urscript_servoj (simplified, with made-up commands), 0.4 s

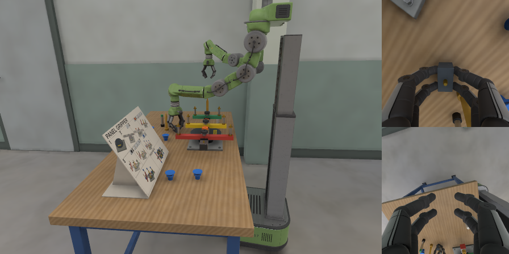R joints 35 0 92 24 112 158 -99, 458 -458 297, 0 0 -100, -100 7 0, 36, tips 18 -26 146, 18 26 146, -18 26 147, -18 -26 147. L joints -6 14 33 44 145 110 14, 571 139 33, 0 -1 -100, 73 68 -1, 24, tips 18 20 146, 18 -20 146, -18 -20 146, -18 20 146. Torso joints 835. Base. Camera 77 1599 572, 24 -91 -33, -97 -25 -2
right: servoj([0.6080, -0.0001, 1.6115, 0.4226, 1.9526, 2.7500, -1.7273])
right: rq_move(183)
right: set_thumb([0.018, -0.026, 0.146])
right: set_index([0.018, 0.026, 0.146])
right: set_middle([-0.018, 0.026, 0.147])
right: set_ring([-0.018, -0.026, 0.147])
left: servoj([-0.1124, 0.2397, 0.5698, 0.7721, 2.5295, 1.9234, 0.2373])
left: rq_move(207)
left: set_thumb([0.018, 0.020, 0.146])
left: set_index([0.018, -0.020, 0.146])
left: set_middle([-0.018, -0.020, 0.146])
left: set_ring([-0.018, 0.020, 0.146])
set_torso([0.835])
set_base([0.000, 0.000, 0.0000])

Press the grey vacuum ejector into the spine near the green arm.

right: servoj([0.6091, -0.0018, 1.6130, 0.4231, 1.9530, 2.7501, -1.7283])
right: rq_move(182)
right: set_index([0.018, 0.026, 0.147])
left: servoj([-0.1465, 0.1451, 0.7597, 0.8394, 2.3847, 2.1718, 0.1603])
left: rq_move(237)
left: set_thumb([0.018, -0.001, 0.137])
left: set_index([0.018, 0.010, 0.132])
left: set_middle([-0.018, 0.010, 0.132])
left: set_ring([-0.018, -0.010, 0.132])
